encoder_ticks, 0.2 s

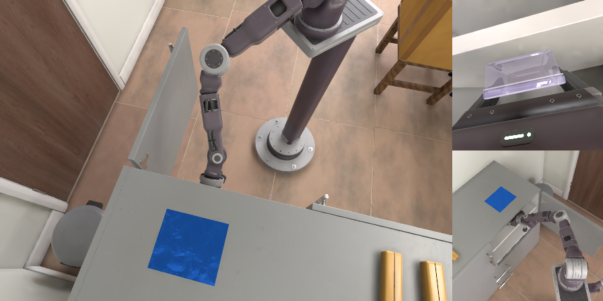R joints 7 108 62 67 -8 -19 -79, 678 295 703, 62 61 -50, -70 71 0, 110. Camera 641 402 1537, -19 -34 -92, -86 52 -1
2129,3282,2758,2809,1962,1833,1149,110

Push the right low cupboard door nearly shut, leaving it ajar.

2178,3283,2760,2884,1970,1801,1113,110
